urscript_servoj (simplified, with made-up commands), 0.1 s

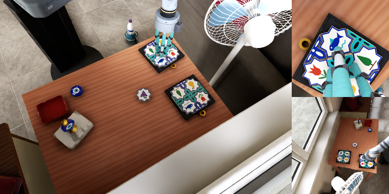R joints -52 34 56 72 -31 58 39, 630 215 45, 11 -18 -98, -46 -88 11, 43. Torso joints 722. Base. Camera 944 -285 836, -24 31 -92, 75 66 2
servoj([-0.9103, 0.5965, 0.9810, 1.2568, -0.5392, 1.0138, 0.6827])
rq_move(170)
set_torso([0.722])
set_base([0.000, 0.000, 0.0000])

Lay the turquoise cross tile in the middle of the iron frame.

servoj([-0.9113, 0.5980, 0.9898, 1.2569, -0.5376, 1.0030, 0.6884])
rq_move(188)
set_base([0.000, 0.000, 0.0001])
